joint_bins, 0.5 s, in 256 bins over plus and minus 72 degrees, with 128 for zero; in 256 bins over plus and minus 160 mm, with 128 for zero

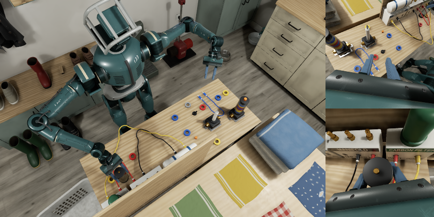R joints 100 69 -124 110 -129 32 50, 526 -320 105, 63 15 -76, 24 -97 1, 57. L joints 113 107 -99 115 -66 73 -39, 366 414 265, 44 -47 -77, -72 -69 1, 35. Torso joints 484. Base. Camera 862 -261 1264, -42 27 -87, 57 82 -1

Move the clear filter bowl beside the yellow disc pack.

127 128 128 127 128 128 128 126 128 128 128 128 128 128 128 81 128 128 128 128
